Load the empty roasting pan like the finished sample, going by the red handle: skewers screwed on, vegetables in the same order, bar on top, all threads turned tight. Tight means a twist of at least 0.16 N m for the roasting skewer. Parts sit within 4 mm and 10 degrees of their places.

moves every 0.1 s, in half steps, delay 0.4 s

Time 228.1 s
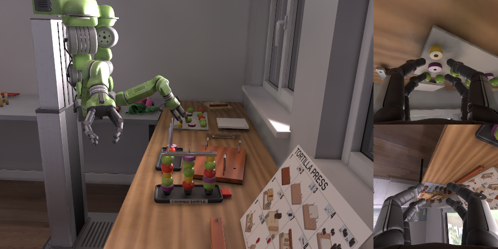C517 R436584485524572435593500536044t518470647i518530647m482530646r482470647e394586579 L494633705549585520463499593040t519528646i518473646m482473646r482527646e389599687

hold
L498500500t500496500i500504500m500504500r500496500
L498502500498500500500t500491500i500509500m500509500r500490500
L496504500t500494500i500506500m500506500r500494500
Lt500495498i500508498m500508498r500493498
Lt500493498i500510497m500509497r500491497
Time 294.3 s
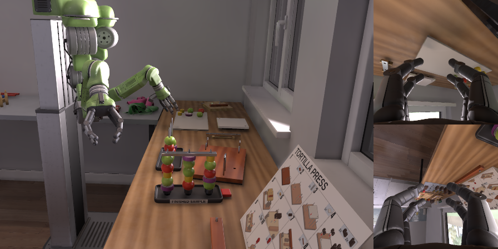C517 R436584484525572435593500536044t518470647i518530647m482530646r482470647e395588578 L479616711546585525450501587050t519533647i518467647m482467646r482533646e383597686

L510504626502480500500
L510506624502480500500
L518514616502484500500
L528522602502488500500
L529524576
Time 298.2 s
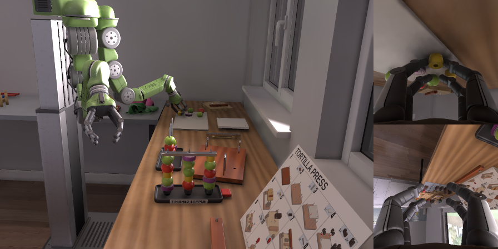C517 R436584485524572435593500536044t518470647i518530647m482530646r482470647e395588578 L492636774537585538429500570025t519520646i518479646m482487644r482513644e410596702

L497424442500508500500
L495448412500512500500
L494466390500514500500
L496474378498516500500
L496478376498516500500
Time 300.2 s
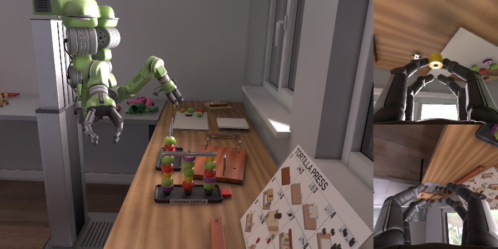C517 R436584485524572435593500536044t518470647i518530647m482530646r482470647e395588578 L489600672550585518467500594025t519520647i518479647m482489644r482512644e401593683

L494478376498516500500
L494478376498518500500
L492478378498518500500
L492478380498518500500
L494478378498518500500
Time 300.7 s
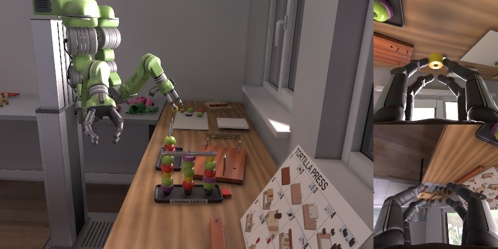C517 R436584484524572435593500536044t518470647i518530647m482530646r482470647e395588578 L488594634552585509483500599025t519520647i518479647m482489644r482512644e410588670

L494480378498516500500
L494484378498514500500
L494486378498510498500
L494490382498506498500
L494496392
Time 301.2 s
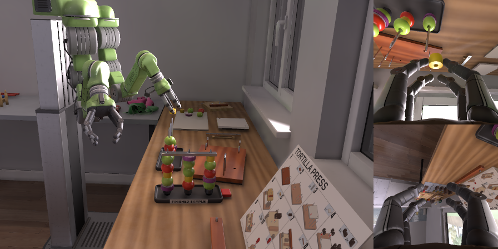C517 R436584484524572435593500536044t518470647i518530647m482530646r482470647e395588578 L486589601553585501498500600025t519520647i518479647m482489644r482512644e417580651

L495498416
L495498442498502500500
L498498472
hold
hold
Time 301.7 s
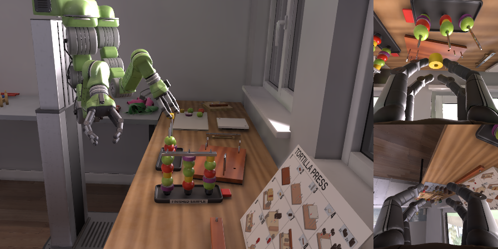C517 R436584484524572435593500536044t518470647i518530647m482530646r482470647e395588578 L485587573553585499502499600025t519520647i518479647m482489644r482512644e420569633

hold
L498498502
hold
L498506502
L498518502t500493498
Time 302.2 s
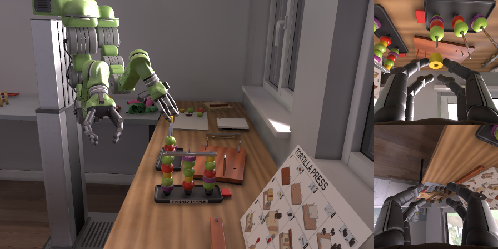C517 R436584485525572435593500536044t518470647i518530647m482530646r482470647e395588578 L485587567553585498503500600025t519520647i518479647m482489644r482512644e420567630

L498528504
L498530504
L498532502
L496536502
L496544502
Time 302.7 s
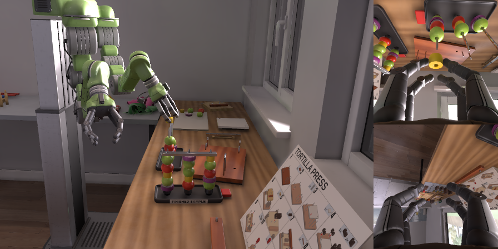C517 R436584484524572435593500536044t518470647i518530647m482530646r482470647e395588578 L485591567553585498503500600025t519520647i518479647m482489644r482512644e420569631

L498550502
L498540502
L498518502
hold
hold
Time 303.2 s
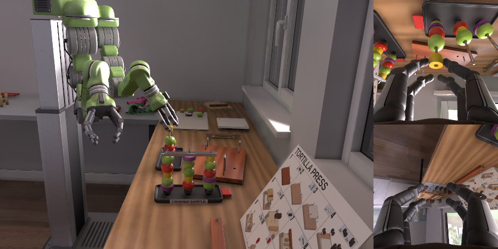C517 R436584484525572435593500536044t518470647i518530647m482530646r482470647e395588578 L485600567553585499503500600024t519520647i518480646m482489644r482512644e419573634

hold
hold
hold
hold
L498496502
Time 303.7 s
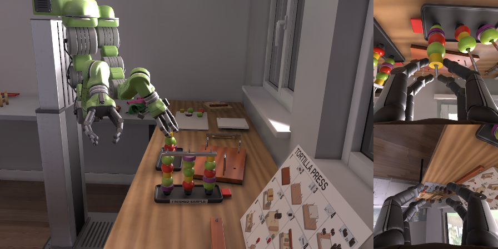C517 R436584484525572435593500536044t518470647i518530647m482530646r482470647e395588578 L485604567553585498503500600024t519520647i518480646m482489644r482512644e418574634

hold
hold
hold
L500500502t500497499i500504499
Lt500501500i500501500
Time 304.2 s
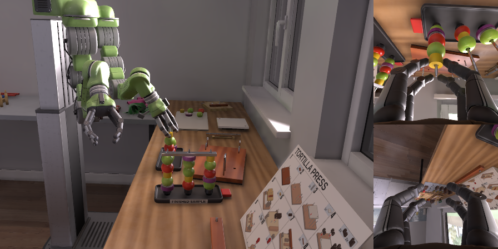C517 R436584484525572435593500536044t518470647i518530647m482530646r482470647e395588578 L485604567553585498503500600024t519520647i518480646m482489644r482512644e418574634

L498500502i500499500m500499500r500501500
Lt500501500i500498500m500498500r500502500
Lt500502500i500498500m500497500r500503500
L494498504t500503500i500497500m500496500r500504500
L474498504t500507500i500493500m500488502r500511502
L450498505t500505499i500495500m500488502r500511502
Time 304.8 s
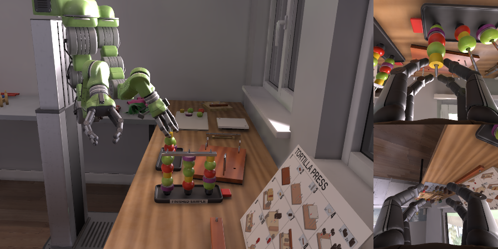C517 R436584484525572435593500536044t518470647i518530647m482530646r482470647e395588578 L485605567553585498503500600028t519522647i518478647m482488644r482513644e418574634

L430500513m500490502r500510502
L422500527500498498500m500494501
L441504555500492500500
L469504583502488500500
L494506604502484500500r500501500
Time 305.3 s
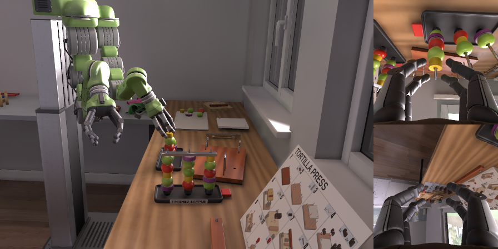C517 R436584484524572435593500536044t518470647i518530647m482530646r482470647e395588578 L476604568553585498503500600040t519528647i518472647m482475646r482524646e414577637

L508506616502482500500t500499500
L514508622500480502500
L514508624502480502500
L512506624502480500500
L512506622502480498500
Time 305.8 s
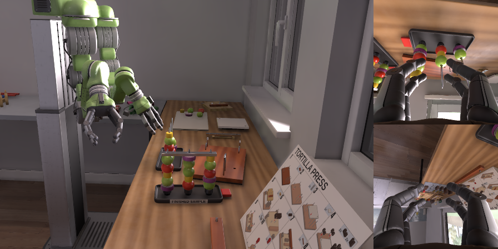C517 R436584484525572435593500536044t518470647i518530647m482530646r482470647e395588578 L468606587553584503494501600041t519529646i518472647m482473647r482527646e407587652

L514508624502480500500
L514508624502480500500
L514506624502480500500
L512506624502480500500
L512508624502480500500
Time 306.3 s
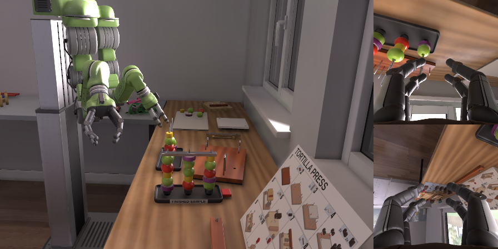C517 R436584484525572435593500536044t518470647i518530647m482530646r482470647e395588578 L472608623551585512476501597040t519528646i518472647m482473647r482527646e402593671

L512508624502482500500
L512506624502482500500
L512506624502480498500
L512508624502480498500
L512508624502480500500
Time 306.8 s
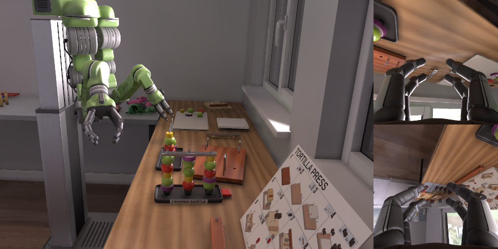C517 R436584484525572435593500536044t518470647i518530647m482530646r482470647e395588578 L475609653549585520461501592040t519528646i518472647m482473647r482527646e394595685

L512506624502480500500
L512508624502482500500
L512508624502482500500
L512508624502480500500
L512506622502480500500
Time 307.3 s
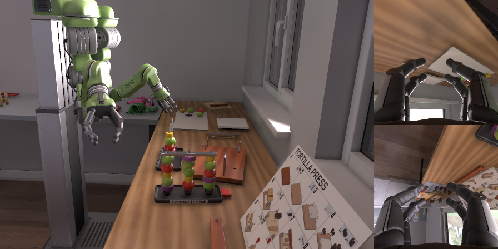C517 R436584485525572435593500536044t518470647i518530647m482530646r482470647e395588578 L479611685545585528446501584040t519528646i518472647m482473647r482527646e387596688

L512506622502480500500
L512506624502480498500
L512506624502482498500
L512506624502482500500
L510506624502480500500
